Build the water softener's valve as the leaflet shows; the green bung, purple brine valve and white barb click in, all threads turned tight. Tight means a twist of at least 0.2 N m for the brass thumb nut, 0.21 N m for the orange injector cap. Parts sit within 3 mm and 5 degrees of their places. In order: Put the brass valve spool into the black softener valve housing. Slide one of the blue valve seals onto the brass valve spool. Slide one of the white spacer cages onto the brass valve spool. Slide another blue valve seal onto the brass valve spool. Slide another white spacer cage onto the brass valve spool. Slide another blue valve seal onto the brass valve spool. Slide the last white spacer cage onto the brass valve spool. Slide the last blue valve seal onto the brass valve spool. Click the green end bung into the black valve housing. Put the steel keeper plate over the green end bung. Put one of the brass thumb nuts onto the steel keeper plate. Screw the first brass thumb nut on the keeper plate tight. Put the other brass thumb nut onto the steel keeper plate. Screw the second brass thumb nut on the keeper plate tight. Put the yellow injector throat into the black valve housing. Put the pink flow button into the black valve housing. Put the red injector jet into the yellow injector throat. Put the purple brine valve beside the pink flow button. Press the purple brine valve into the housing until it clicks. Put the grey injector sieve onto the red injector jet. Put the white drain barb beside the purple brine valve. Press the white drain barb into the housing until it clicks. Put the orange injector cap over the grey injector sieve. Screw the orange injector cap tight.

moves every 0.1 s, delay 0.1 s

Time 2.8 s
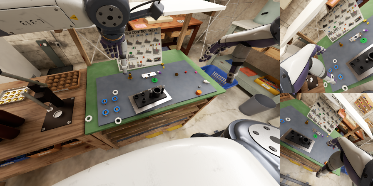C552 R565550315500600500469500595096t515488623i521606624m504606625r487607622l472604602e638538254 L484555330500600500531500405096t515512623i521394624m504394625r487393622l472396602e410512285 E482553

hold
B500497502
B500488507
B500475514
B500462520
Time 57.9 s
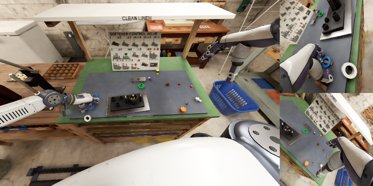C552 R565550315500600500469500595096t515488623i521606624m504606625r487607622l472604602e638538254 L423636324500600500427500432030t515484607i516422607m506456574r490460566l479461560e365558244 E482553

Lt501495499i500505500
hold
Li501505500
Lt501497500i501505500
Li501505500
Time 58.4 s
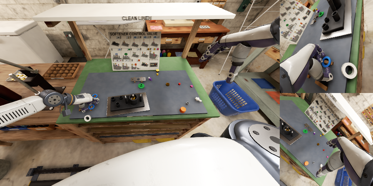C552 R565550315500600500469500595096t515488623i521606624m504606625r487607622l472604602e638538254 L423636324500600500427500432023t516480606i517427607m506456574r490460566l479461560e365558244 E482553

Lt500498500i500505500
Lt500501500i500501499r500500499l500500499
Lt499498499i500502498m500500497r500500497l500500498
L500496500t500498499l501500497
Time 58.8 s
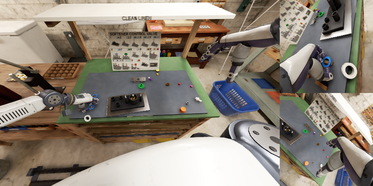C552 R565550315500600500469500595096t515488623i521606624m504606625r487607622l472604602e638538254 L423636324500600500427500432021t517479606i517430608m506456574r490460566l479461560e365558244 E482553

L501490500t500496499i500504499m500500497r500500497
L506483501m500500497r500500497l501500497
L515479501m500500497r500500497
L528475503m500500497r500500497l500500498e504487514
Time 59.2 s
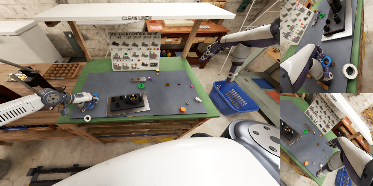C552 R565550315500600500469500595096t515488623i521606624m504606625r487607622l472604602e638538254 L424633325500600500427500432020t517478606i517430607m506456570r490460563l479461556e365557244 E482553

L542471504i501505499m500500497r500499497l500499498e508484524
L554467506e512482532
L560466506m500500497e517483538
L561467506r500499499l500499499e520483540
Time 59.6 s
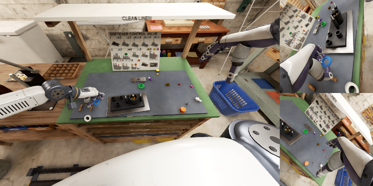C552 R565550315500600500469500595096t515488623i521606624m504606625r487607622l472604602e638538254 L439622326500600500427500432019t517477606i517430608m506456566r490460559l479460554e368551252 E482553

L562469506e524484542
L564472506e529485544
L565478506r499499499l500499499e536488546
L564488506e540493545
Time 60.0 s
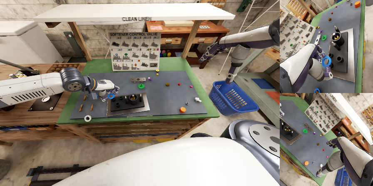C552 R565551315500600500469500595096t515488623i521606624m504606625r487607622l472604602e638538254 L463610328500600500426500432019t517477606i517430608m506456564r490459558l479459553e377546268 E482553

L561499507e541500542
L549509505e536504533
L533515503e525510522
L517518501e514512512
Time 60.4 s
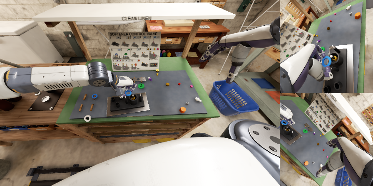C552 R565551315500600500469500595096t515488623i521606624m504606625r487607622l472604602e638538254 L487608331500600500426499432019t517477606i517430608m506456564r490458558l478458552e393544284 E482553

L507520500
L501517500
hold
hold
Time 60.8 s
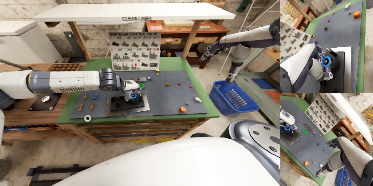C552 R565551315500600500469500595096t515488623i521606624m504606625r487607622l472604602e638538254 L492615331500600500426500432019t517477606i517430608m506456564r490458558l478458552e397549288 E482553

hold
hold
L500502500
L500503500499500499500
L500503500
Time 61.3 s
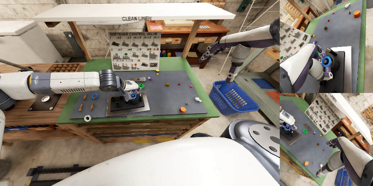C552 R565551315500600500469500595096t515488623i521606624m504606625r487607622l472604602e638538254 L491616331500600500427500432019t517477606i517430608m506456564r490458558l478458552e397549288 E482553

hold
hold
Li500503499
Lt500499500i500501500
Lt500501500i500499500
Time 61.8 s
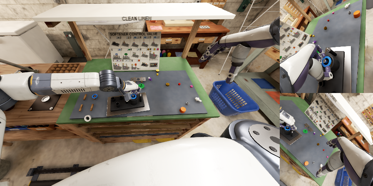C552 R565551315500600500469500595096t515488623i521606624m504606625r487607622l472604602e638538254 L491616331501600499427500432019t517477606i517430608m506456564r490458558l478458552e396550288 E482553

Lt500504500i500497500
Lt498505500i500495499
Lt497507500i499493499m500501504r500500503l500501502
Lt499503501i499496500m500500506r500500504l501503503
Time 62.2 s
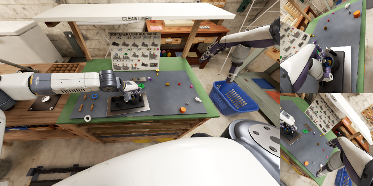C552 R565551315500600500469500595096t515488623i521606624m504606625r487607622l472604602e638538254 L491616331501600499427500432026t516481607i517425608m506456564r490458558l478458552e396550288 E482553

Lt501501500m500500506r500501503l501502504
Lm500500506r500500502l500500502
Lr500500502l500500502
Lr500500502l500500502
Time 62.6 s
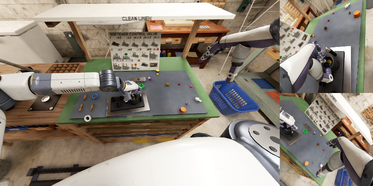C552 R565551315500600500469500595096t515488623i521606624m504606625r487607622l472604602e638538254 L491616331501600499427500432029t516483607i516422608m506457572r490459562l478460556e396550288 E482553

Lr500500502
Lr500500502l500500502
Lr500500502
L500495500l501500502
L500486500r500501501
L497480499500501501500
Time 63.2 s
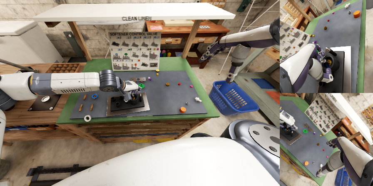C552 R565551315500600500469500595096t515488623i521606624m504606625r487607622l472604602e638538254 L491616331501600499427500432029t516483607i516422608m506457574r490459565l478461559e396550288 E482553

L491478497501503501500r500501501
L479480492501506502500
L465483486502511502500e471485473
L452488482504515503500e463489463
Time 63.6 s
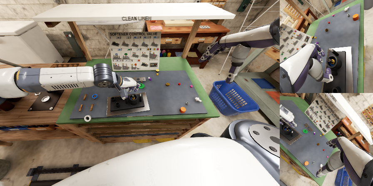C552 R565551315500600500469500595096t515488623i521606624m504606625r487607622l472604602e638538254 L488608330499600500424500435029t516483607i516422608m506457574r490460566l479461560e393545285 E482553

L443495479505517503500e457498453
L440505477505518503500e456507447
L440516477505518502500e461515445
L442525477505518502500e468520446
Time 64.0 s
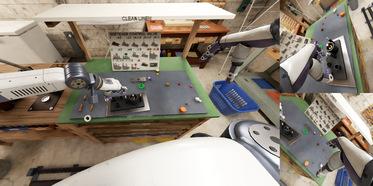C552 R565551315500600500469500595096t515488623i521606624m504606625r487607622l472604602e638538254 L467605322496600507412500453029t516483607i516422608m506457574r490460566l479461560e377543268 E482553

Re500500501 L444529479505517502500e475521447
L445531479505517502500e479521450
L445532480505517502500e484518452
L448533480505516502500e489516458
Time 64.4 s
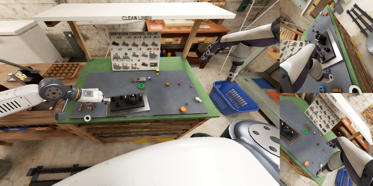C552 R565550315500600500469500595096t515488623i521606624m504606625r487607622l472604602e638538254 L445615314497599516403501475029t516483607i516422608m506457574r490460566l479461560e366551246 E482553

L455528484505513501500
L465523487503511501500
L476516491502508501500
L487509495
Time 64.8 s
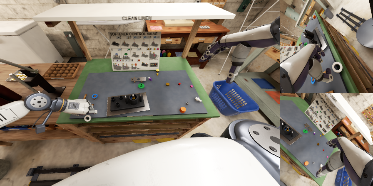C552 R565550315500600500469500595096t515488623i521606624m504606625r487607622l472604602e638539254 L427627307499598522400501493029t516483607i516422608m506457574r490460566l479461560e363556232 E482553

L495504498
hold
L500500501500500500500
L500500501
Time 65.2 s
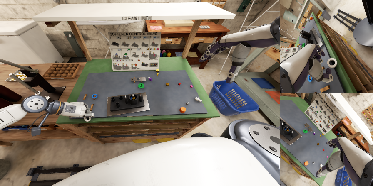C552 R565550315500600500469500595096t515488623i521606624m504606625r487607622l472604602e638539254 L423629306499597523400500497029t516483607i516422608m506457574r490460566l479461560e362557229 E482553

hold
L500501500
L500506500
L500512501500499500500
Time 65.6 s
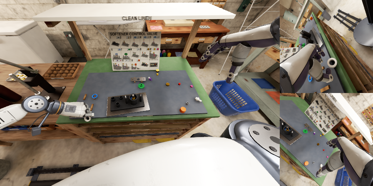C552 R565550315500600500469500595096t515488623i521606624m504606625r487607622l472604602e638538254 L423629306499597523400500497029t516483607i516422608m506457574r490460566l479461560e362557230 E482553

L500515501
L500514500500499500500
L501513500
L500511500
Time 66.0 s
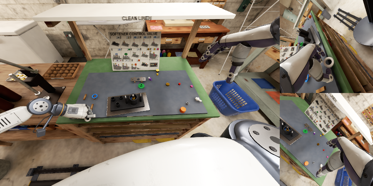C552 R565550315500600500469500595096t515488623i521606624m504606625r487607622l472604602e638538254 L423635306499597523400500495029t516483607i516422608m506457574r490460566l479461560e363559231 E482553

L500508500
hold
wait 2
Lt500495500i500505500
hold
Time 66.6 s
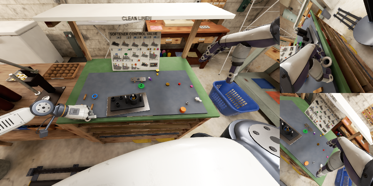C552 R565550315500600500469500595096t515488623i521606624m504606625r487607622l472604602e638539254 L423637307499597523400500495029t516483607i516423608m506457574r490460566l479461560e363560231 E482553

L500501500i501505500
Lt501497500i501505500
Li501505500
Li501505500
